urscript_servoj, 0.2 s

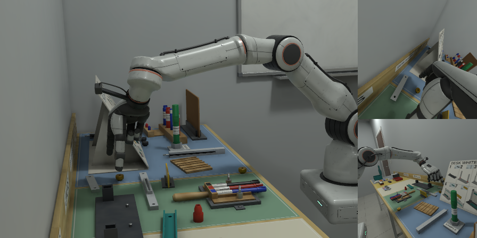R joints -20 41 58 -66 92 81, 797 120 90, 20 5 -98, 23 -97 -1, 98, tips 22 -15 175, 21 148 176, 9 62 105, -14 57 94, -30 56 84. Torso joints 340. Base. Camera 683 1458 483, -5 -98 -21, -100 6 -3
servoj([-0.3484, 0.7174, 1.0160, -1.1570, 1.6085, 1.4120])
rq_move(72)
set_thumb([0.022, -0.015, 0.175])
set_index([0.021, 0.148, 0.176])
set_middle([0.009, 0.062, 0.105])
set_ring([-0.014, 0.057, 0.094])
set_little([-0.030, 0.056, 0.084])
set_torso([0.340])
set_base([0.000, 0.000, 0.0000])

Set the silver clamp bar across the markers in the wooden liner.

servoj([-0.3027, 0.8274, 0.8753, -1.1354, 1.5212, 1.4114])
set_index([0.022, 0.147, 0.177])
set_ring([-0.014, 0.057, 0.093])
